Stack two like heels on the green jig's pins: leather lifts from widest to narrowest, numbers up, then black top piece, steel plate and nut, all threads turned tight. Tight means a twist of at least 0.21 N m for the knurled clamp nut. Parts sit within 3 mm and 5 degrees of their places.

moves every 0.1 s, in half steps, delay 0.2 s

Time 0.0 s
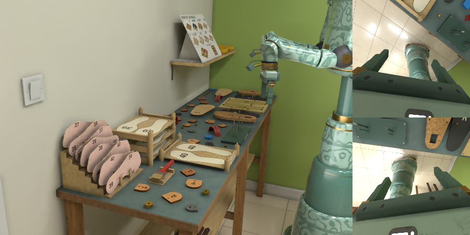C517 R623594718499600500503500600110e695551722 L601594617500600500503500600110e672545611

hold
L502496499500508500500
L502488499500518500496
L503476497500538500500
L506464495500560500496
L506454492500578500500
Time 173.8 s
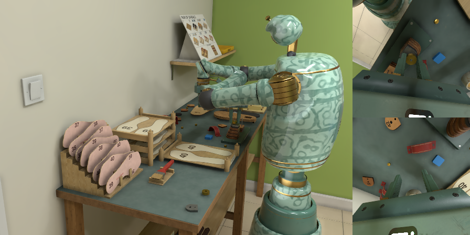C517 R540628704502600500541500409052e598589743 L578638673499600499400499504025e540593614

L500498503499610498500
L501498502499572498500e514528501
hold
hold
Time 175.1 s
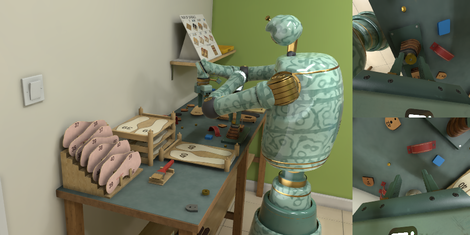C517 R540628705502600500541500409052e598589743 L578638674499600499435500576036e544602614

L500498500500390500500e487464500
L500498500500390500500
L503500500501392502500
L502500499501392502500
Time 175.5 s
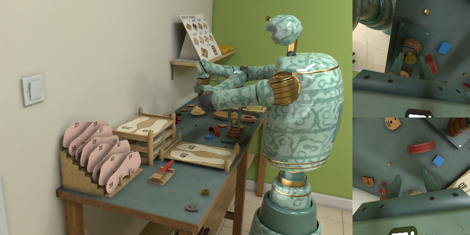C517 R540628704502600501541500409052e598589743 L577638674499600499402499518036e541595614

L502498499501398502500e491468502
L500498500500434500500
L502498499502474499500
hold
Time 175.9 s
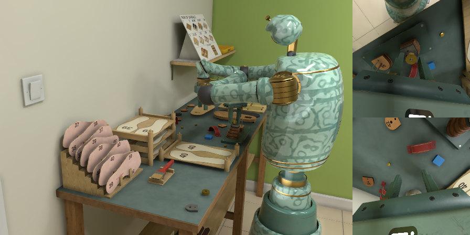C517 R540628704502600500541500409052e598589743 L578638674499600499416498445036e539587614

L502500499500500500464
hold
hold
hold
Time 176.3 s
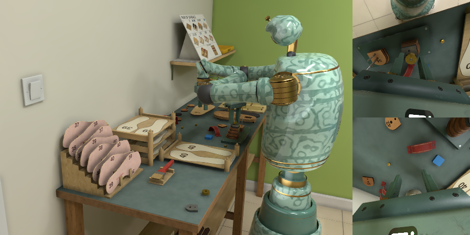C517 R540628704502600500541500409052e598589743 L578638674499600499424499436036e538587614

hold
hold
L500498500500508500500
L500498500500540500500
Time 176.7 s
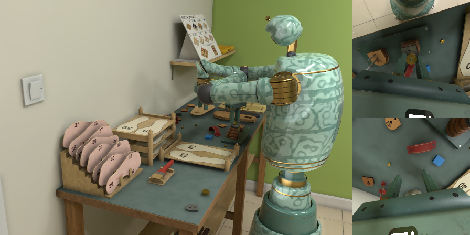C517 R540628705502600500541500409052e598589743 L578638674499600499423499436025e538587614

L500498500500574500500
L500498500500592500500
L500498500499596498500
L500498500499598498500e513536500
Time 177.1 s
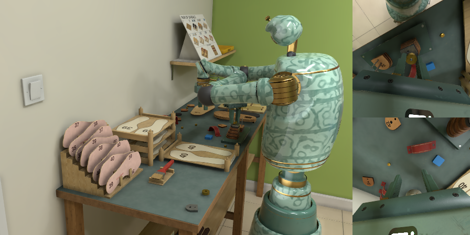C517 R540628705502600500541500409052e598589743 L578638674499600499409499458025e539589614

L500498500499598498500
L499498498500596500500
L499498498499590498500e513532500
L499498498499558498500
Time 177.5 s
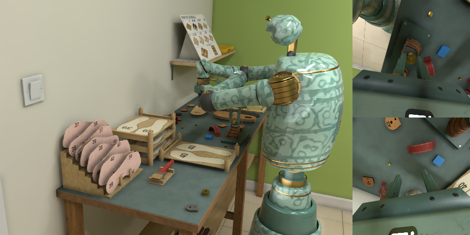C517 R540628705502600500541500409052e598588743 L578638674499600499404499526025e541596614

L500500500500526500500
hold
hold
L500500500498534501500
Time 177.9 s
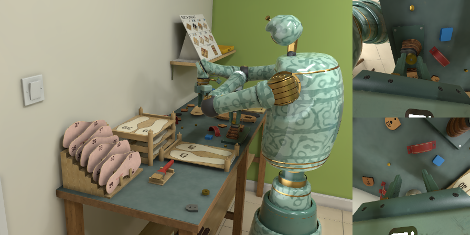C517 R540628704502600500541500409052e598589743 L578638674500600499423500564027e543600614

L500500500498562501500
L500500500500550500500
hold
L500500500500504500500
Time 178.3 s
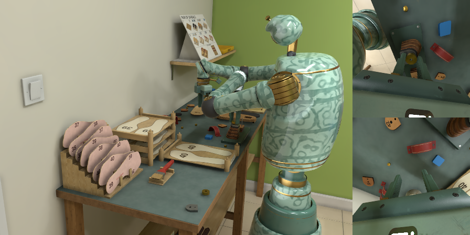C517 R540628704502600500541500409052e598589743 L578638674499600499438500579028e544602614

hold
R500498500501502502500 L500500500500500500514
R501498502500510503500
R503496503501522504503
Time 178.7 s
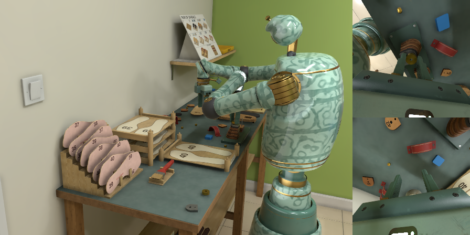C517 R540628704502600500541500409052e598589743 L578638674499600499446500584027e544603614

R504492505499544508500
R504488507499562511503 L502498499
R507488512496578514500
R507486512494586515500 L500494500
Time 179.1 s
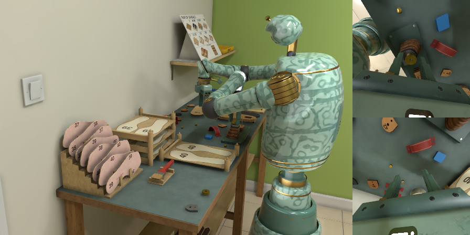C517 R540627705498600501525501403055e600588745 L578638674499600499446500584041e544603614

R507484512492588515500 L500482500
R507484512489586515504 L502468499
R507486512487586516500 L502450499
R506486513484586516500e531494521 L503436500
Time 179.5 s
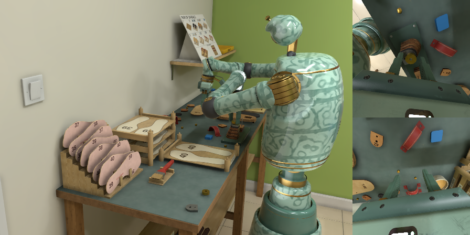C517 R541625708488599501467497406056e605584750 L578637674499600499445500584041e543601614

R506486513480586517500e532496520 L503434500
R507486512477586516504e534496519 L502446499
R507488512476586515500 L502468499
R507492512473586515500 L502488499
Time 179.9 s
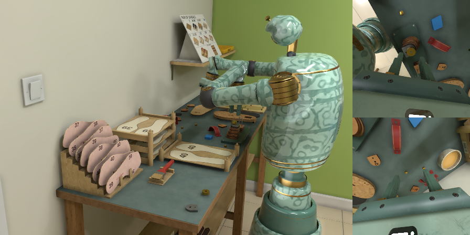C517 R542622710478597500425483437060e612582754 L578627674499600499445500584041e540590616

R506494513472584516500
R505496512469582516504
R506496510466582516500
R506496510463582515500
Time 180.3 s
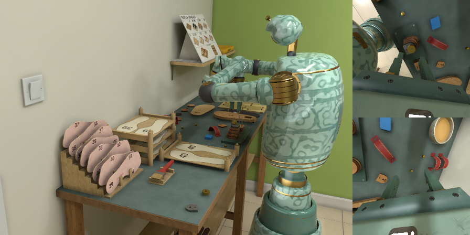C517 R544620713465593500407465504064e619581758 L578621674499600499445500584041e540586617

R507498512460580515500
R507498512459578516503
R506496510459574516500
R506496510459570516500
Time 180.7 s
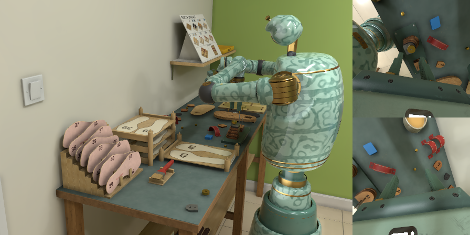C517 R545620715454589500431464563068e626582760 L578621674499600499445500584041e540586617

R506496510459562516500
R506498510462556517503
R505496509468544514500 L500498500
R504498505475532511500
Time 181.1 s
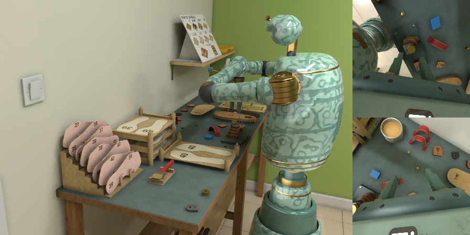C517 R546619718443582500475483595071e634583762 L578621674499600499445500584041e540586617

R503498503487516506500
hold
hold
R502500499500500500500
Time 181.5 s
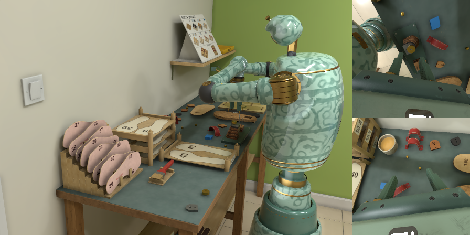C517 R547619719437578500499500600074e639584763 L578621674499600499445500584041e540586617

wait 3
B500497500
B500491500
B500484500
B500478500
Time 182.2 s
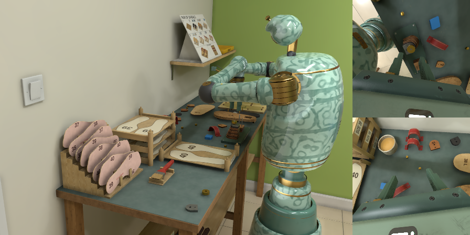C517 R547619720437578500499500600074e639584763 L578621674499600499445500584041e540586617

B500473500
B500467501
B500462501
B500457501
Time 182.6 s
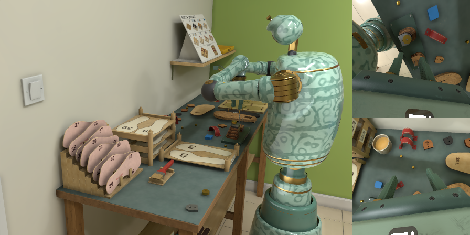C517 R551619729437578500499500600074e642584771 L582621683499600499445500584041e543586625

B500453500
B500450500
B500447500
B500445501
